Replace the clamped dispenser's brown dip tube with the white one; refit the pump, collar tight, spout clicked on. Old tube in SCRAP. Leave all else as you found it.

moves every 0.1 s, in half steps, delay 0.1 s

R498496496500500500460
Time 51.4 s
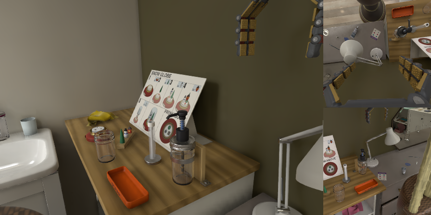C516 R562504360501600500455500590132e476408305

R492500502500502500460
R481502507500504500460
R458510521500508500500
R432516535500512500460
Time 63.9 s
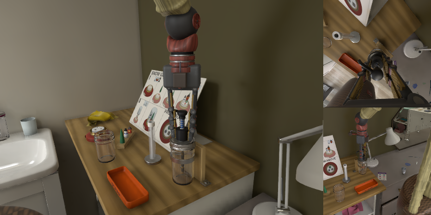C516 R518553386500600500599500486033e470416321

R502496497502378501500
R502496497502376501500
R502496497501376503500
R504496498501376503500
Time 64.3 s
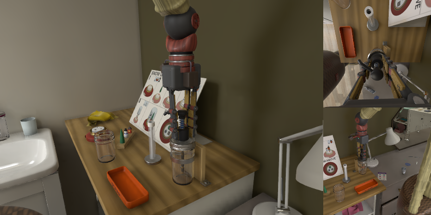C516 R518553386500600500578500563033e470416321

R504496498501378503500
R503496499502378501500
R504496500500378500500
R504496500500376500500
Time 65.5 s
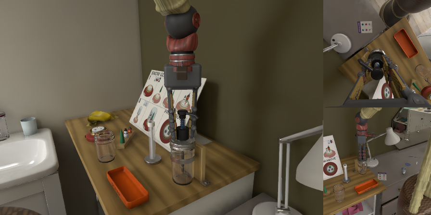C516 R518552386500600499400500495033e470417321

R499496502502378504500
R499496502502378504500
R499496502502376504500
R497496501501376503500
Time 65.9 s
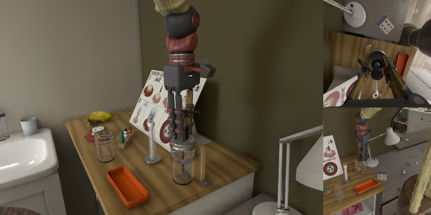C516 R518552386501600500437500423033e469416321

R497496501501376503500
R498496499501378503500
R498496499501380503500
R498496499501396503500
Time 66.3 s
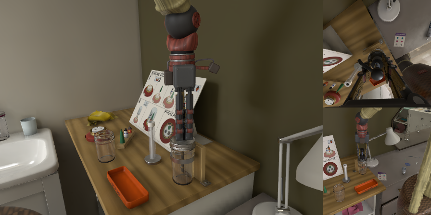C516 R518552386501600500515500401033e469416321

R498496499499420502500
R499496497499454502500
hold
hold
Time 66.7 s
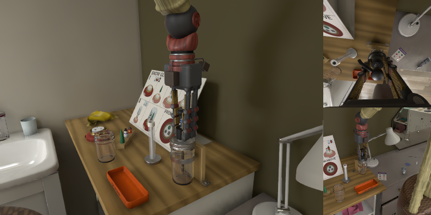C516 R518552386500600500566500425033e469416321

hold
R499498497499500502512
hold
hold
hold
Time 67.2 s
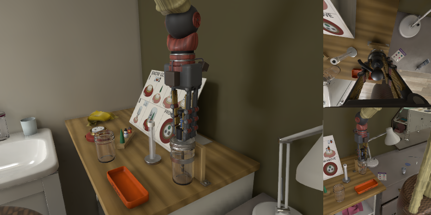C516 R518552386500600500567500426037e470417321

R498496496
hold
R498496496500518500500
R499496497501548498500
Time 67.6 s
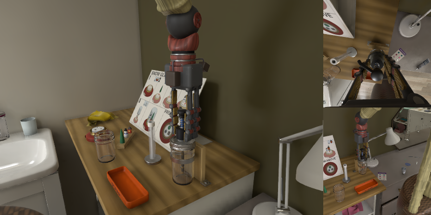C516 R518552386500600500567500426045e470416321

R499496497501580498500
R498496496500602500500
R498496496500616500500
R499496497500620500500
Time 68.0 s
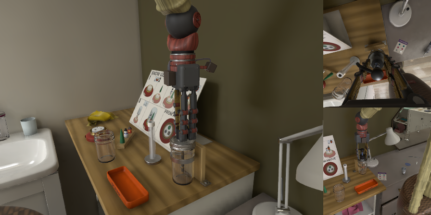C516 R518552386500600500516500401045e469416321

R499496497498620499500
R499496497498622499500
R499496497498622499500
R499496497500622500500
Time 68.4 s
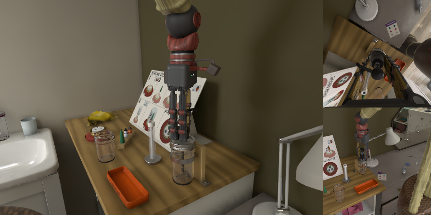C516 R518552386500600500446500416045e469416321

R498496496500620500500
R498496496500620500500
R498496496498620499500
R499496497498622499500
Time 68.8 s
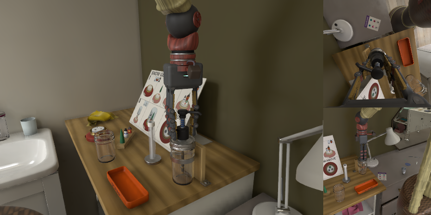C516 R518552386500600500400500494045e469416321

R499496497500622500500
R499494497500622500500
R498494496500614500500
R499496497498598499500
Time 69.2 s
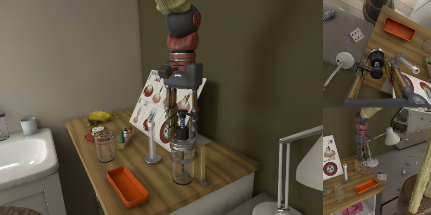C516 R518552386500600500422500563045e469416321

R499498497500570500500
R499496497500536500500
hold
hold
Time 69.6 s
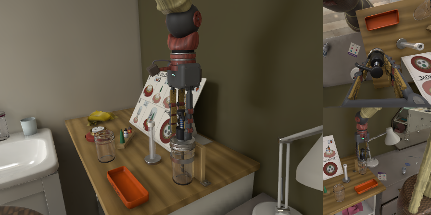C516 R518552386499600500463500593045e469416321

R498498496500498500460
R499498497500498500460
R499498497500500500460
hold
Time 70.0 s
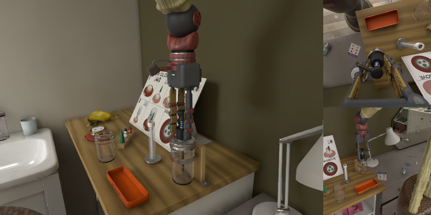C516 R518552386499600500462500593044e469416321

R499496497501500498460
R499496497501500498465
R498496499
hold
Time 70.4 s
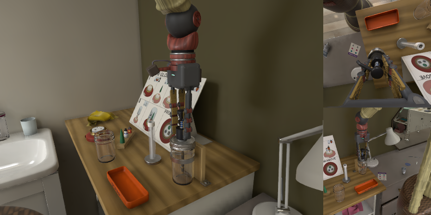C516 R518552386500600500463500593034e469416321

hold
hold
R498496499500482500500
R498496499502452501500
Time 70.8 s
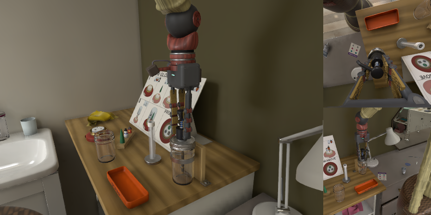C516 R518552386500600500463500593033e469416321

R498494499502420501500
R498494499502396501500
R498494499502384501500
R499494497502378501500
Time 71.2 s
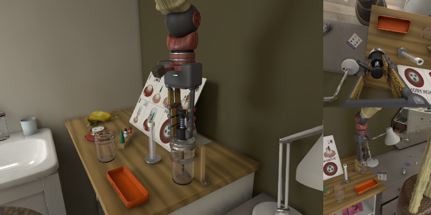C516 R518552386500600500418500557033e469416321

R499494497501378503500
R499494497501378503500
R499492497501380503500
R499492497501380503500
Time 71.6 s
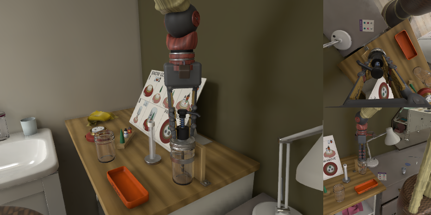C516 R518552386501600500403501477033e469416320

R499492497501378503500
R499492497501378503500
R499492497501378503500
R499492497501378503500
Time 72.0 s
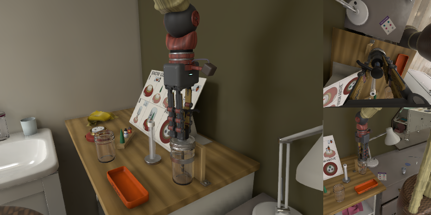C516 R518551386501600500443501418033e469416320

R499490497499378502500
R499490497499380502500
R501490498499388502500
R499492497499400502500
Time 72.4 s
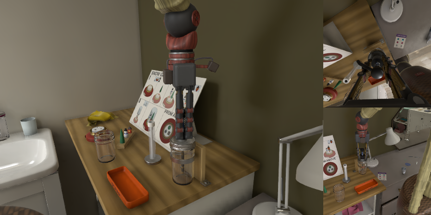C516 R518551386500600501522501402033e469416320

R499498497500428500500
R498498496500464500500
hold
hold
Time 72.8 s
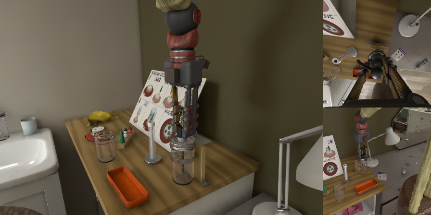C516 R518550386500600500567500426033e469416320

R499498497
R499496497
R499484497
R499468497
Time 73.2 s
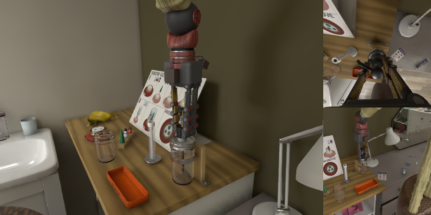C516 R518550386500600500567500426033e469416320

R499456497500504500500
R503450499500510500500
R520450513500520500500
R541454532500530500500
